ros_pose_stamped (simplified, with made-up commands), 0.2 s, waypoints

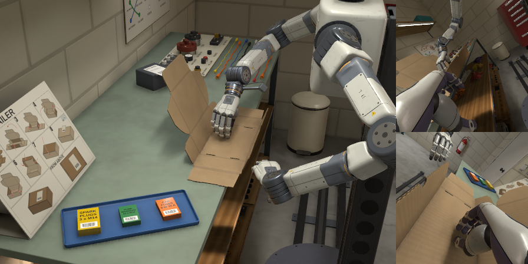R 396 -3 860, 3 19 -98, 12 97 19, 11, tips 15 34 124, 22 60 126, 4 60 125, -12 60 122, -28 62 109. L 209 278 856, 15 -45 -88, -26 84 -47, 73, tips 15 -3 125, 21 -88 125, 4 -94 125, -13 -95 121, -27 -92 108. Base. Camera 100 1541 1704, 22 -85 -47, -97 -26 1
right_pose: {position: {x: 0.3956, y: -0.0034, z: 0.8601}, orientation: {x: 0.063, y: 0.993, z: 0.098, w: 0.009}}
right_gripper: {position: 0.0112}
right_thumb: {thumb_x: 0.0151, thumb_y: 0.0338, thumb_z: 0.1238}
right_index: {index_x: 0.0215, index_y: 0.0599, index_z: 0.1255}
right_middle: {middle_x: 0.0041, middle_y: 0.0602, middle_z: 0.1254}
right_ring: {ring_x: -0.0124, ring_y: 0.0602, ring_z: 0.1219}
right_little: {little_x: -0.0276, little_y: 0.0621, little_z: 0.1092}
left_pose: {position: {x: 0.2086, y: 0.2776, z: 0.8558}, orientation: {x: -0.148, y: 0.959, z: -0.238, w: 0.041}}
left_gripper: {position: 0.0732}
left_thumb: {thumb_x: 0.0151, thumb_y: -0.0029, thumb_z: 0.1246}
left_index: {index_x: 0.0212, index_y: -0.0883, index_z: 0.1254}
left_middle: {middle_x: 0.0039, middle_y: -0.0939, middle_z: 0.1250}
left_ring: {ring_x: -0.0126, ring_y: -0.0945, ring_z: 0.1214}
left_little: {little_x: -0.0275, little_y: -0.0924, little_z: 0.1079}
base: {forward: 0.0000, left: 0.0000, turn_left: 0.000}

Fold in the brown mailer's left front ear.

right_pose: {position: {x: 0.3946, y: -0.0052, z: 0.8487}, orientation: {x: 0.063, y: 0.993, z: 0.097, w: 0.006}}
right_gripper: {position: 0.0234}
right_thumb: {thumb_x: 0.0147, thumb_y: 0.0209, thumb_z: 0.1262}
right_index: {index_x: 0.0216, index_y: 0.0600, index_z: 0.1256}
right_middle: {middle_x: 0.0041, middle_y: 0.0602, middle_z: 0.1255}
right_ring: {ring_x: -0.0124, ring_y: 0.0601, ring_z: 0.1219}
right_little: {little_x: -0.0275, little_y: 0.0620, little_z: 0.1093}
left_pose: {position: {x: 0.2102, y: 0.2389, z: 0.8485}, orientation: {x: -0.119, y: 0.969, z: -0.216, w: 0.025}}
left_gripper: {position: 0.0539}
left_thumb: {thumb_x: 0.0151, thumb_y: -0.0141, thumb_z: 0.1246}
left_index: {index_x: 0.0212, index_y: -0.0769, index_z: 0.1255}
left_middle: {middle_x: 0.0039, middle_y: -0.0818, middle_z: 0.1250}
left_ring: {ring_x: -0.0126, ring_y: -0.0818, ring_z: 0.1214}
left_little: {little_x: -0.0275, little_y: -0.0801, little_z: 0.1094}
base: {forward: -0.0001, left: -0.0001, turn_left: 0.000}
